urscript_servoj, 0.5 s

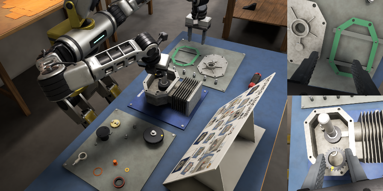R joints 114 36 -98 98 -52 70 -38, 424 -37 1009, -6 49 -87, 99 11 0, 35. L joints 129 57 -125 95 -70 88 -62, 447 331 955, -1 0 -100, -100 5 1, 60. Torso joints 313. Base. Camera 770 -687 1577, -40 61 -68, 87 49 -7
servoj([1.9856, 0.6316, -1.7092, 1.7132, -0.9161, 1.2158, -0.6598]) # right
rq_move(173) # right
servoj([2.2590, 1.0009, -2.1858, 1.6647, -1.2195, 1.5336, -1.0762]) # left
rq_move(117) # left
set_torso([0.313])
set_base([0.000, 0.000, 0.0000])

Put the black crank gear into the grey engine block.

servoj([1.9457, 0.3547, -1.5980, 1.4663, -0.8291, 1.3867, -0.9002]) # right
rq_move(196) # right
